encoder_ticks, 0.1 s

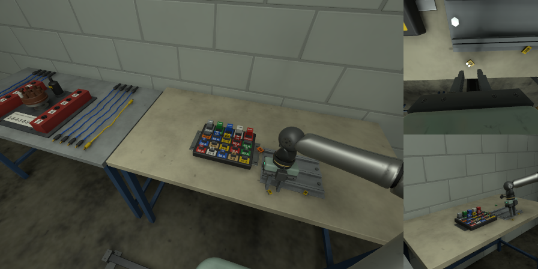R joints 56 73 85 120 -65 84 -123, 422 12 46, -24 -1 -97, 5 -100 -1, 31. Torso joints 519. Base. Camera 10 173 688, 67 20 -71, 28 -96 0
2684,2876,3013,3412,1305,3006,648,31,519,0,0,2048

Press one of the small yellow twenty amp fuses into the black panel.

2691,2886,2989,3348,1409,3001,792,31,519,0,0,2048
